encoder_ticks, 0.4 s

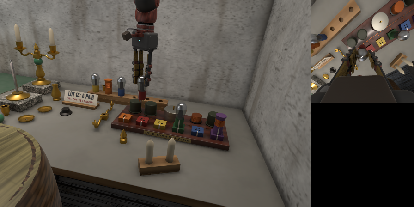R joints 15 24 29 79 0 48 20, 645 -162 189, 0 0 -100, -57 -82 0, 39. Torso joints 274. Camera -91 -339 423, 90 15 -40, 19 -98 8
2218,2319,2373,2950,2050,2593,2271,39,274

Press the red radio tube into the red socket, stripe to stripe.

2248,2286,2406,3006,2046,2540,1851,30,274
